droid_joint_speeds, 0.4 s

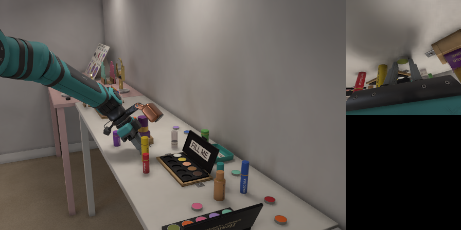R joints -28 12 108 -41 59 97, 736 212 19, 38 -43 -82, 75 66 0, 29. Camera 79 -654 492, 65 70 -30, 73 -68 0

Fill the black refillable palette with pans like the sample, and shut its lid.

[0.01, -0.10, -0.15, 0.09, 0.17, -0.18, 0.75]
